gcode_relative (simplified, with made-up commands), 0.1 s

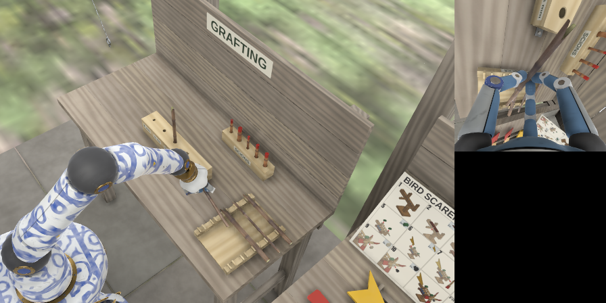R 584 19 901, 41 8 -91, 91 -15 40, 7, tips 0 -15 147, 8 6 146, -9 5 145. Base. Camera 149 -638 2067, 39 49 -78, 82 -58 4

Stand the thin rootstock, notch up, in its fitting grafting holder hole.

G91 G1 X0.2 Y13.4 Z4.2 A3.5 B-1.7 C-1.9 S0.0
